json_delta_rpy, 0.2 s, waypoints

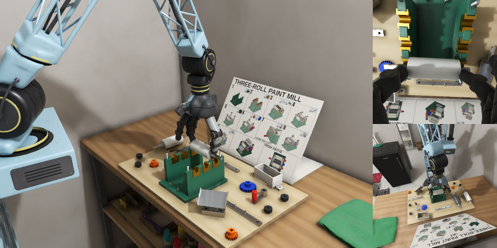R 601 17 158, 0 0 -100, -20 98 0, 86, tips 0 -57 176, 30 96 176, 0 52 178, -30 95 176. Base. Camera 84 -971 720, 39 83 -41, 89 -45 -6

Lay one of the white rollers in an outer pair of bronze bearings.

{"arm": {"position": {"x": 0.0, "y": 0.0, "z": -0.4}, "grip": 0.46, "thumb": {"thumb_x": 0.0, "thumb_y": 22.0, "thumb_z": -2.2}, "index": {"index_x": 0.0, "index_y": -0.3, "index_z": 0.2}, "middle": {"middle_x": 0.0, "middle_y": -32.6, "middle_z": -6.0}, "ring": {"ring_x": 0.0, "ring_y": -0.4, "ring_z": 0.2}}}
